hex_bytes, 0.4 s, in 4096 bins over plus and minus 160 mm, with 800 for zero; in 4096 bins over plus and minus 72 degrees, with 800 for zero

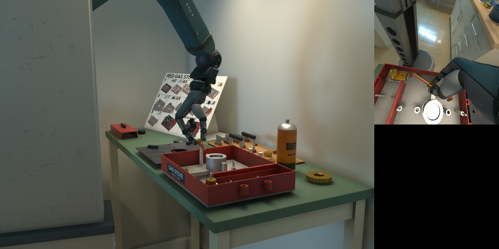R 27 250 1065, 35 89 -30, -94 35 -6, 2, tips 15 34 124, 16 57 126, 7 45 63. Base. Camera 383, 0 19 98, 100 1 0

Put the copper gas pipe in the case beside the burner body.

A178F79466C86E85C7FE881180C7FC800800800800800800800800800
